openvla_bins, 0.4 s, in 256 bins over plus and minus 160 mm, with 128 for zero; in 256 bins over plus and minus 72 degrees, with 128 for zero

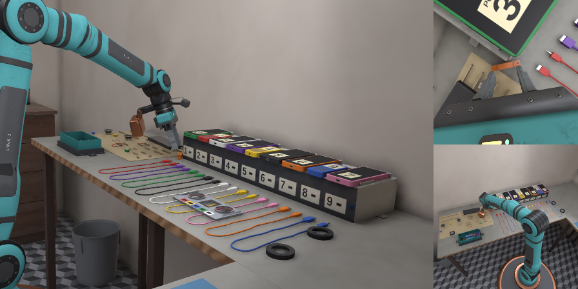R -144 0 1554, 29 94 20, -9 24 -97, 46. Camera 360, 5 -98 -20

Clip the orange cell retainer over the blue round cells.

130 133 129 128 128 128 106
